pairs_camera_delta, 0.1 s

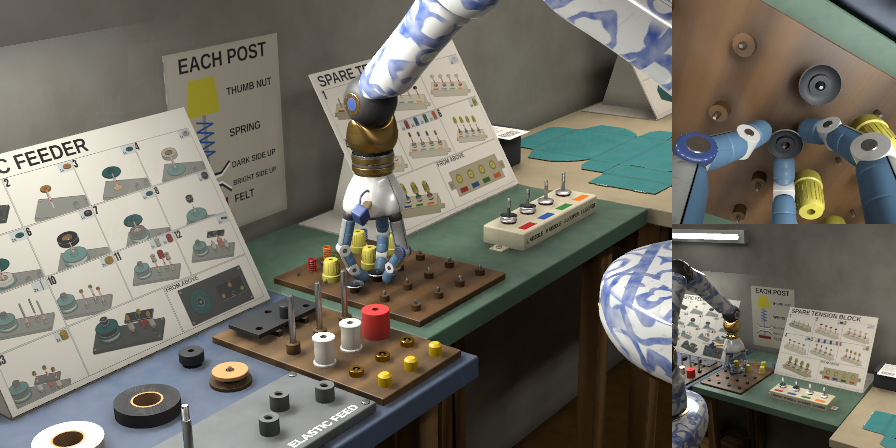R 60 67 1512, 5 94 33, -72 -19 67, 24, tips 0 -20 148, 18 11 147, -17 9 148. Base. Camera 582, -4 -95 -32

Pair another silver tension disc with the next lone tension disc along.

position x=+0 y=-1 z=+0 grip=-16 thumb thumb_x=+0 thumb_y=+7 thumb_z=-3 index index_x=-6 index_y=-3 index_z=-3 middle middle_x=+5 middle_y=-3 middle_z=-3 | base forward=+0 left=+0 turn_left=+0.0
